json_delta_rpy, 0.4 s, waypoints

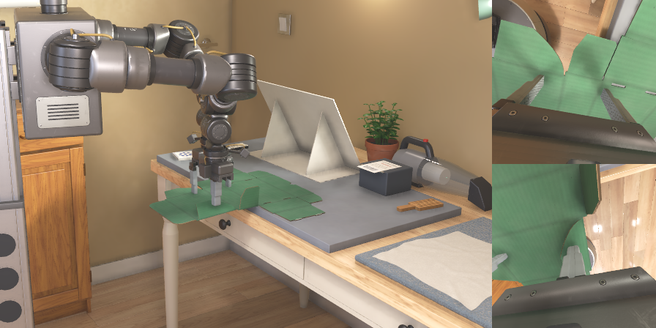R 452 -10 52, 0 0 -100, 27 -96 0, 0. L 485 154 39, 0 0 -100, 96 27 0, 109. Base. Camera -52 -1805 733, 30 91 -29, 95 -31 1

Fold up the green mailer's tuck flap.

{"right": {"position": {"x": -32.0, "y": -55.1, "z": 31.7}, "rotation": {"roll": 0.2, "pitch": 0.2, "yaw": -15.5}}, "left": {"position": {"x": -1.0, "y": 0.4, "z": -9.1}, "rotation": {"roll": -0.5, "pitch": 2.4, "yaw": -0.2}, "grip": 1.00}}
